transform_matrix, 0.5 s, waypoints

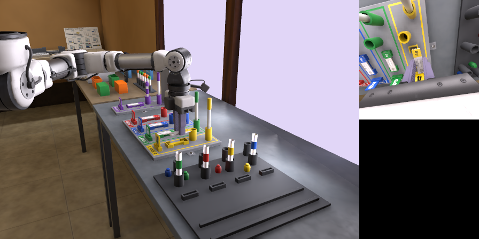R 691 -49 871, 1 -1 -100, -19 -98 0, 19. Base. Camera 147 -704 1239, 60 72 -36, 77 -64 -1
matrix: 0.982 -0.191 0.007 0.691 -0.191 -0.982 -0.006 -0.049 0.008 0.005 -1.000 0.871; gripper: 0.019
base: 0.000 0.000 0.000

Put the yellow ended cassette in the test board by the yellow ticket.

matrix: 0.972 -0.233 0.008 0.689 -0.233 -0.972 -0.007 -0.035 0.009 0.005 -1.000 0.847; gripper: 0.015
